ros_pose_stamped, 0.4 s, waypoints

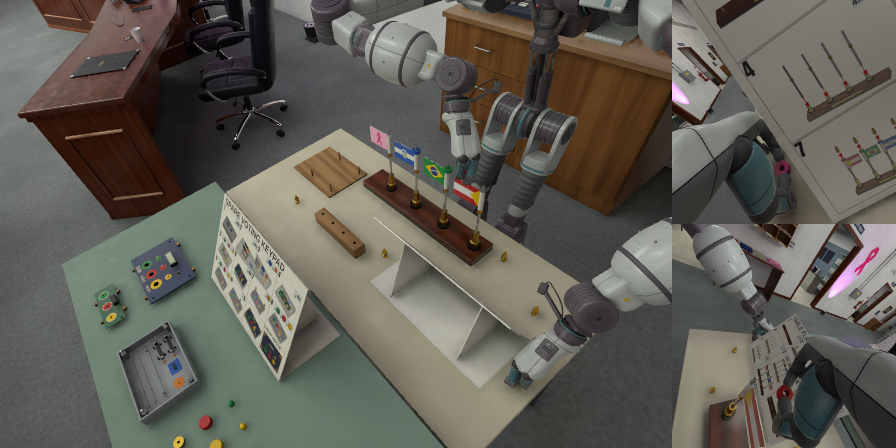R 465 137 306, 0 0 -100, 66 75 0, 9, tips 24 36 133, 26 76 135, 9 55 82. L 642 517 0, 1 0 -100, -100 0 -1, 10, tips 25 -36 133, 27 -77 135, 9 -55 81. Base. Camera 1125 620 1017, -32 -60 -73, -79 60 -14
right_pose: {position: {x: 0.4647, y: 0.1372, z: 0.3061}, orientation: {x: 0.355, y: 0.935, z: -0.001, w: 0.002}}
right_gripper: {position: 0.0086}
right_thumb: {thumb_x: 0.0239, thumb_y: 0.0363, thumb_z: 0.1330}
right_index: {index_x: 0.0264, index_y: 0.0761, index_z: 0.1354}
right_middle: {middle_x: 0.0089, middle_y: 0.0546, middle_z: 0.0815}
left_pose: {position: {x: 0.6416, y: 0.5170, z: -0.0005}, orientation: {x: -0.706, y: 0.708, z: -0.004, w: 0.002}}
left_gripper: {position: 0.0104}
left_thumb: {thumb_x: 0.0251, thumb_y: -0.0356, thumb_z: 0.1333}
left_index: {index_x: 0.0269, index_y: -0.0773, index_z: 0.1348}
left_middle: {middle_x: 0.0089, middle_y: -0.0554, middle_z: 0.0809}
base: {forward: 0.0000, left: 0.0000, turn_left: 0.000}

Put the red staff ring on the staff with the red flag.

right_pose: {position: {x: 0.4493, y: 0.1709, z: 0.3004}, orientation: {x: 0.382, y: 0.924, z: 0.000, w: 0.003}}
right_gripper: {position: 0.0000}
right_thumb: {thumb_x: 0.0240, thumb_y: 0.0393, thumb_z: 0.1319}
right_index: {index_x: 0.0266, index_y: 0.0733, index_z: 0.1341}
right_middle: {middle_x: 0.0089, middle_y: 0.0546, middle_z: 0.0814}
left_pose: {position: {x: 0.6415, y: 0.5169, z: -0.0009}, orientation: {x: -0.706, y: 0.708, z: -0.004, w: 0.002}}
left_gripper: {position: 0.0000}
left_thumb: {thumb_x: 0.0252, thumb_y: -0.0395, thumb_z: 0.1324}
left_index: {index_x: 0.0269, index_y: -0.0733, index_z: 0.1338}
left_middle: {middle_x: 0.0089, middle_y: -0.0555, middle_z: 0.0808}
base: {forward: -0.0001, left: -0.0001, turn_left: 0.000}
